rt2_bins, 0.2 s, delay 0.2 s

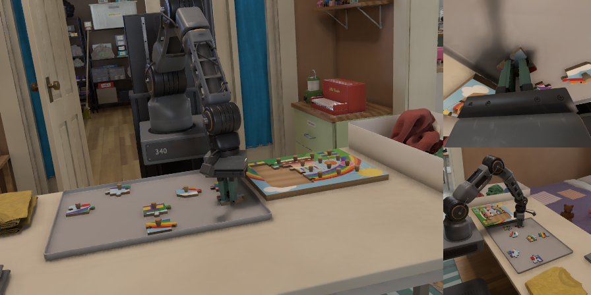R 526 92 23, 0 0 -100, -42 -91 0, 11. Base. Camera 1554 -85 424, -95 16 -26, 19 98 -9

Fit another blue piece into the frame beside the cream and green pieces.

0 123 136 146 128 127 144 255 128 128 128
